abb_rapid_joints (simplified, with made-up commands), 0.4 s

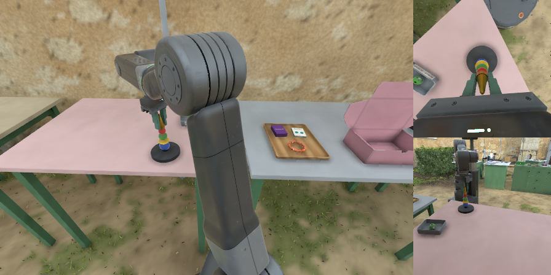R joints -60 29 63 0 88 158, 377 424 146, -1 0 -100, -99 13 1, 25. Torso joints 273. Base. Camera -89 36 510, 74 31 -59, 39 -92 0
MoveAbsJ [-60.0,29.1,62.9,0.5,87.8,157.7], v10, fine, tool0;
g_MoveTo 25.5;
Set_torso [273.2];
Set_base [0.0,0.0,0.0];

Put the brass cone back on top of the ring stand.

MoveAbsJ [-60.0,29.2,62.9,0.5,87.9,155.6], v10, fine, tool0;
g_MoveTo 40.5;
Set_base [-0.1,0.1,0.0];
